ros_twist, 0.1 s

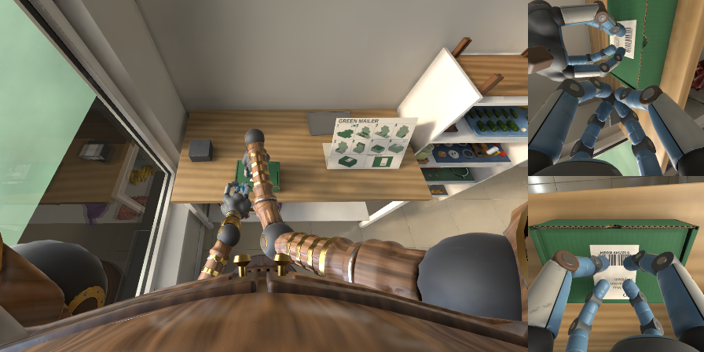R 621 30 955, 1 0 -100, 75 66 1, 36, tips 0 -28 179, 28 0 179, 0 28 179, -28 0 179. L 500 106 1016, 88 -6 -47, -38 -68 -62, 14, tips 0 11 179, 22 -1 179, 0 -22 179, -11 -2 179. Base. Head -1 62. Camera 94 2 1896, 47 -1 -88, -2 -100 0

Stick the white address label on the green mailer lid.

right_twist: {linear: {x: 0.006, y: -0.006, z: -0.051}, angular: {x: 0.00, y: 0.00, z: 0.00}}
right_gripper: {position: 0.036}
right_thumb: {thumb_x: 0.000, thumb_y: 0.000, thumb_z: 0.000}
right_index: {index_x: 0.000, index_y: 0.000, index_z: 0.000}
right_middle: {middle_x: 0.000, middle_y: 0.000, middle_z: 0.000}
right_ring: {ring_x: 0.000, ring_y: 0.000, ring_z: 0.000}
left_twist: {linear: {x: 0.009, y: -0.001, z: -0.004}, angular: {x: 0.00, y: 0.00, z: 0.00}}
left_gripper: {position: 0.013}
left_thumb: {thumb_x: 0.000, thumb_y: 0.000, thumb_z: 0.000}
left_index: {index_x: 0.000, index_y: 0.000, index_z: 0.000}
left_middle: {middle_x: 0.000, middle_y: 0.000, middle_z: 0.000}
left_ring: {ring_x: 0.000, ring_y: 0.000, ring_z: 0.000}
cmd_vel: {linear: {x: 0.000, y: 0.000}, angular: {z: 0.00}}
head: {pan: 0.00, tilt: 0.00}
